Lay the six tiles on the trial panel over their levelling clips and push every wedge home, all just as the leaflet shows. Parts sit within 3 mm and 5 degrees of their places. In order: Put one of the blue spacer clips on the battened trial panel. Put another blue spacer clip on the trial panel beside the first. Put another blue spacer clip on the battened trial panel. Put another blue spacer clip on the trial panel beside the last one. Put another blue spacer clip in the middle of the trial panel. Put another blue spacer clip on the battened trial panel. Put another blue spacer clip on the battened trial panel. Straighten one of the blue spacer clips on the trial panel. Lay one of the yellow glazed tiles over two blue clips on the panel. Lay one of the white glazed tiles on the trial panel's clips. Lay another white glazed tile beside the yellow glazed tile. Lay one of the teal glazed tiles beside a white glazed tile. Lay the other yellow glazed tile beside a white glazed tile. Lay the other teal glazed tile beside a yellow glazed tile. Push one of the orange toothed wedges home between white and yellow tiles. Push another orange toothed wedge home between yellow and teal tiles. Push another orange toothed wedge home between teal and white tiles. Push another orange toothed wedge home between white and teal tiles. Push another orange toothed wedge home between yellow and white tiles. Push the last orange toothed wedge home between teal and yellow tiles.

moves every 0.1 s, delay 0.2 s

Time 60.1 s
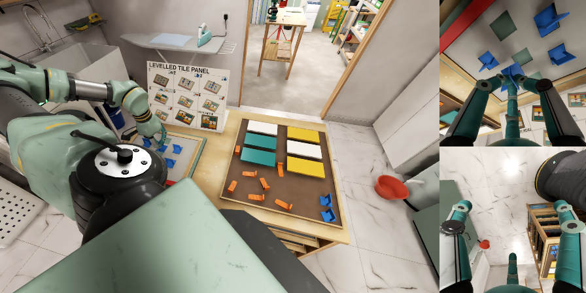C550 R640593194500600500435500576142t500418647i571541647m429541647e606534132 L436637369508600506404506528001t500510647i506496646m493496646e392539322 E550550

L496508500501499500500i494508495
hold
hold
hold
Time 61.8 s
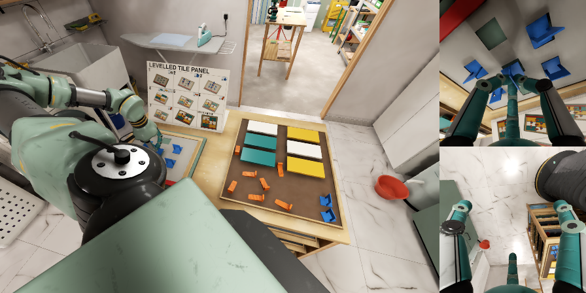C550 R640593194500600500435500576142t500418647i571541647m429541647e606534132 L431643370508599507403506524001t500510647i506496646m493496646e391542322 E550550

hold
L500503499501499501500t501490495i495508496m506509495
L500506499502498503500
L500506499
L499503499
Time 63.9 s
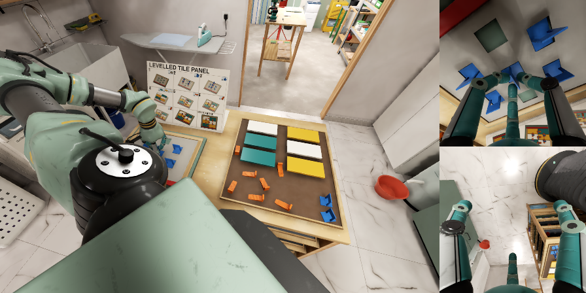C550 R640593194500600500435500576142t500418647i571541647m429541647e606534132 L432646371494600502403493522016t500517647i513492646m487492646e397544330 E550550

L500489498500501500500
L505483497500503500500
L513480495500507500500
L525483491499514500500
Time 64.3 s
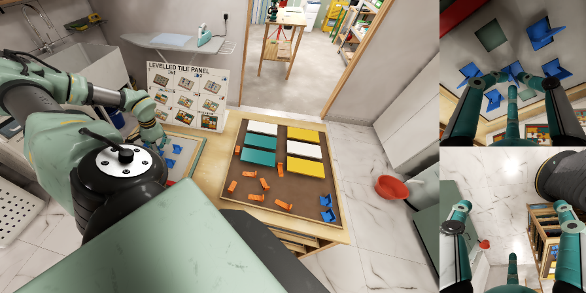C550 R640593193500600500435500576142t500418647i571541647m429541647e606534132 L432645370494600502403493522019t500518646i515491646m485491646e396543329 E550550

L538489486498521500500
L554495481498529500500
L564498478498534500500
L570499477498538500500
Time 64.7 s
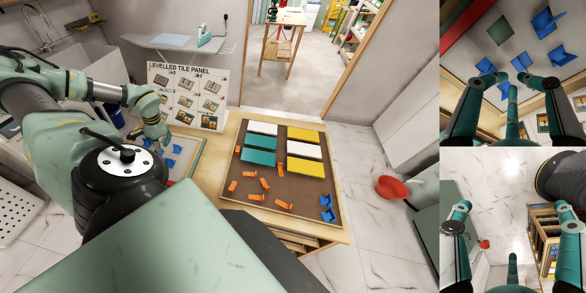C550 R640593194500600500435500576142t500418647i571541647m429541647e606534132 L438640369494600503406494533019t500518646i515491646m485491646e397542331 E550550

L571499476497539500500
L571499475498539500500
L571499475498538499500
L571499475498538499500
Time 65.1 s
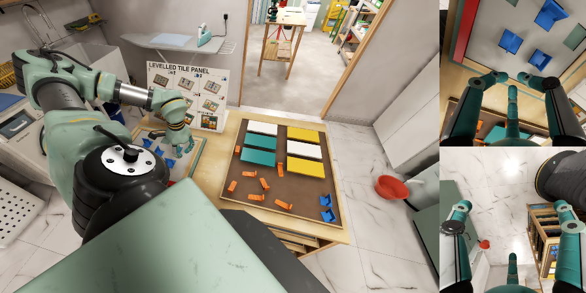C550 R640593194500600500435500576142t500418647i571541647m429541647e606534132 L465639360495600502433495574019t500518646i515491646m485491646e407549342 E550550

L571499476498539500500e563530535
L571499475498539500500
L571498476499539500500
L571499475498538499500
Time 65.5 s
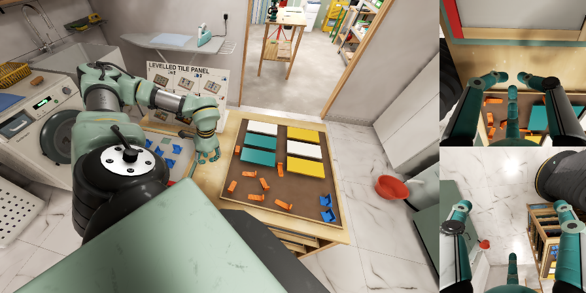C550 R640593193500600500435500576142t500418647i571541647m429541647e606534132 L491639351496600501476498597019t500518646i515491646m485491646e426561355 E550550

L571499475498539499500
L571499476499539499500
L571498476499539499500
L571498475499538499500
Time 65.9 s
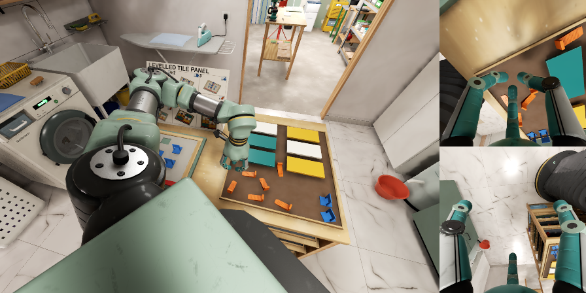C550 R640593193500600500435500576142t500418647i571541647m429541647e605534132 L514639344497600501519499598019t500518646i515491646m485491646e453568364 E550550

L570499475499538500500
L570499476499539499500
L570499476499539499500
L570498476499539499500
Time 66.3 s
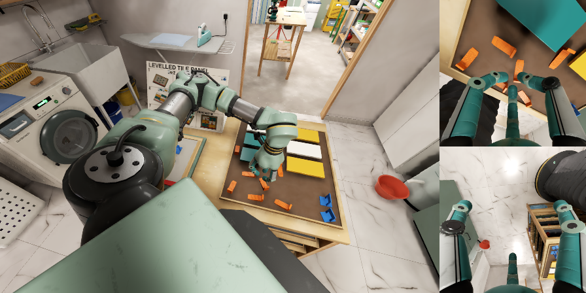C550 R640593193500600500435500576142t500418647i571541647m429541647e605534132 L541639335498600501564501577019t500518646i515491646m485491646e483569364 E550550

L570498476499539499500
L570498477499539498500
L568499477499538498500
L561500479500534498500
